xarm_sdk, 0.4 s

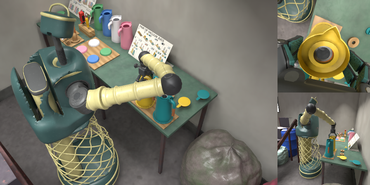R 572 -47 244, 0 0 -100, 94 33 0, 102. Base. Camera -87 -1253 1665, 30 59 -75, 89 -46 -1
arm.set_servo_cartesian([572.3, -46.7, 244.2, 179.8, -0.1, 109.4])
arm.set_gripper_position(773)
base.move(0.0, 0.0, 0.0)

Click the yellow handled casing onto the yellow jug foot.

arm.set_servo_cartesian([572.3, -47.1, 241.0, 179.9, -0.1, 109.4])
arm.set_gripper_position(698)
